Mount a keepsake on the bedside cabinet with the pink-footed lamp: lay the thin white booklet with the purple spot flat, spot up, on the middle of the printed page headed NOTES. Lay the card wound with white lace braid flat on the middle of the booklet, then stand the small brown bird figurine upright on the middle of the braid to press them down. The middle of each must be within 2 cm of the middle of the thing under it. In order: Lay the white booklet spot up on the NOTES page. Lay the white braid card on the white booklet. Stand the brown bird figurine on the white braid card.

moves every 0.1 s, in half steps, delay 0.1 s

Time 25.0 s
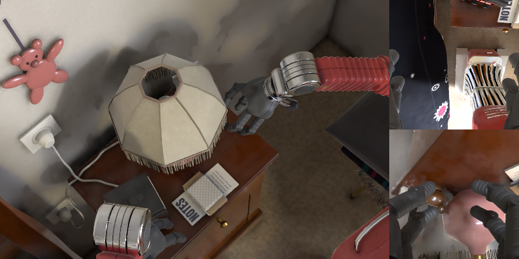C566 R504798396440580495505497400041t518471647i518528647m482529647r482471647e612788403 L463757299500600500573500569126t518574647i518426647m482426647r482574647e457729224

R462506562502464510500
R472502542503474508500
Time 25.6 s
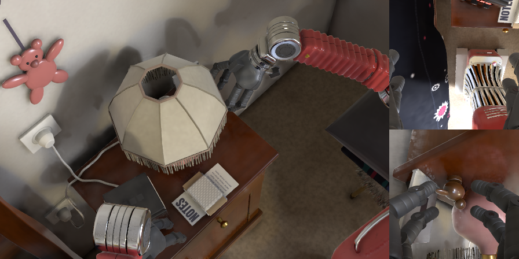C566 R497800406438577484526500403041t518471647i518528647m482529647r482471647e607789402 L463757299500600500573500569126t518574647i518426647m482426647r482574647e457729224

hold
hold
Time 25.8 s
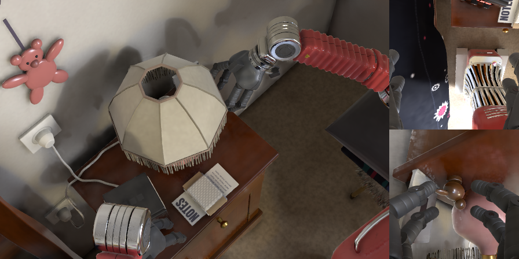C566 R497800406438577483526500403041t518471647i518528647m482529647r482471647e607789402 L463757299500600500573500569126t518574647i518426647m482426647r482574647e457729224

R493504496
R484514494
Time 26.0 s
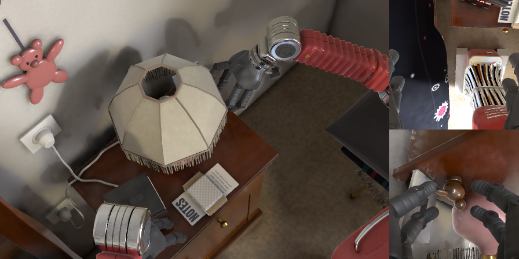C566 R497800406438577483526500403041t518471647i518528647m482529647r482471647e606789402 L463757299500600500573500569126t518574647i518426647m482426647r482574647e457729224

R474526491
R471532491
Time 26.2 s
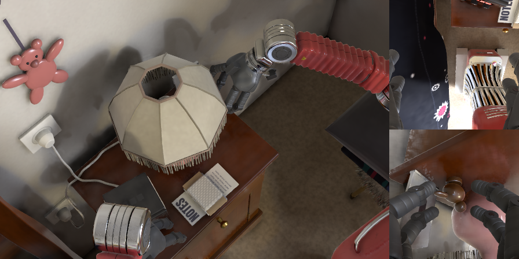C566 R494803405438577483526500403041t518471647i518528647m482529647r482471647e604790401 L463757299500600500573500569126t518574647i518426647m482426647r482574647e457729224

R474530491
R480522493
